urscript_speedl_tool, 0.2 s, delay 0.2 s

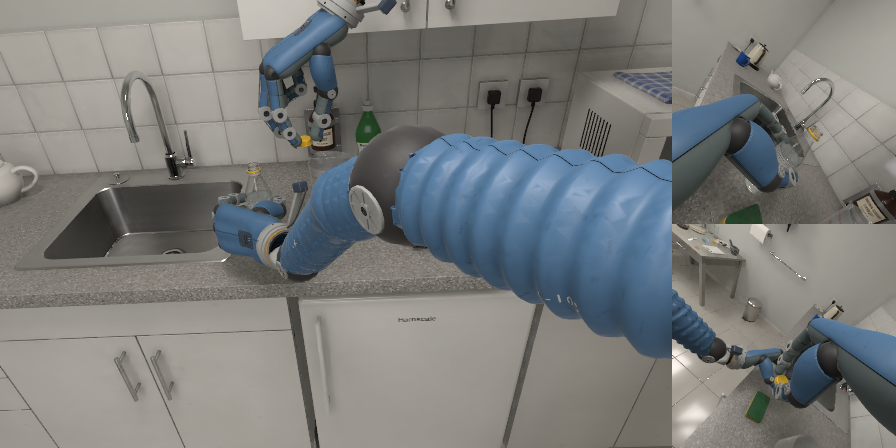R -87 333 839, -1 100 -2, -98 -1 -22, 20, tips 26 49 198, 42 92 200, 11 96 200, -19 69 90. L -219 530 908, 6 26 96, 100 0 -6, 57, tips 27 -30 198, 37 -113 200, 7 -114 199, -22 -109 194. Camera 648, -3 55 83, 100 6 0

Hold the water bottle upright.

speedl(in_tool([0.003, 0.001, -0.001, 0.00, 0.00, 0.00]), a=5) # right
rq_move(247) # right
set_thumb([0.000, 0.000, 0.000]) # right
set_index([0.000, 0.000, 0.000]) # right
set_middle([0.000, 0.000, 0.000]) # right
set_ring([0.000, 0.000, 0.000]) # right
speedl(in_tool([0.000, -0.001, -0.006, 0.00, 0.00, 0.00]), a=5) # left
rq_move(185) # left
set_thumb([0.000, 0.000, 0.000]) # left
set_index([0.000, 0.000, 0.000]) # left
set_middle([0.000, 0.000, 0.000]) # left
set_ring([0.000, 0.000, 0.000]) # left
